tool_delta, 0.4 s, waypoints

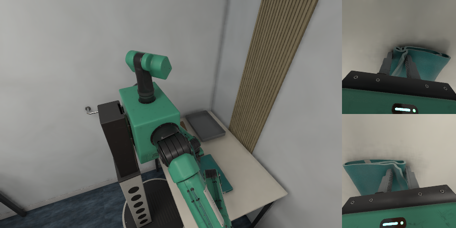R 242 1062 536, 17 98 6, -92 19 -34, 30. L 170 1061 769, 17 98 6, 92 -18 35, 30. Base. Camera 1080, -2 62 79, 100 2 0

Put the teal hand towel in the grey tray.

R500496501500500500493 L500504501502500500491 B500500500
